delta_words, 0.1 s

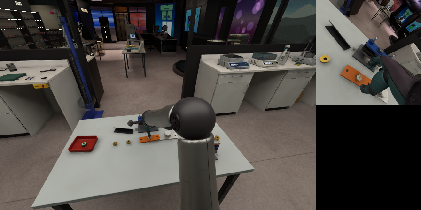R -58 596 597, 8 100 2, -16 0 99, 56, tips 15 11 124, 23 82 125, 6 82 125, -10 40 66, -22 39 59. Base. Camera 672, 0 54 84, 100 0 0

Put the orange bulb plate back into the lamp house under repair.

R down 5 close 1t500499500i500500500m500500500r500500500l500500500 B500500500
